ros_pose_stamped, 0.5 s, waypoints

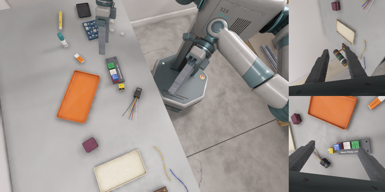R 413 -501 1047, 51 9 -86, -82 -27 -51, 110. L 536 -160 1113, 84 -26 -48, -40 31 -87, 40. Camera 799 -249 1701, -33 -1 -95, -32 94 10
right_pose: {position: {x: 0.4126, y: -0.5014, z: 1.0475}, orientation: {x: -0.775, y: 0.573, z: -0.184, w: 0.195}}
right_gripper: {position: 0.1100}
left_pose: {position: {x: 0.5355, y: -0.1599, z: 1.1128}, orientation: {x: -0.447, y: 0.733, z: -0.383, w: 0.340}}
left_gripper: {position: 0.0401}

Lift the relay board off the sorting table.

right_pose: {position: {x: 0.4096, y: -0.4889, z: 0.9902}, orientation: {x: -0.573, y: 0.781, z: -0.055, w: 0.243}}
left_pose: {position: {x: 0.5345, y: -0.1606, z: 1.1124}, orientation: {x: -0.446, y: 0.737, z: -0.377, w: 0.340}}
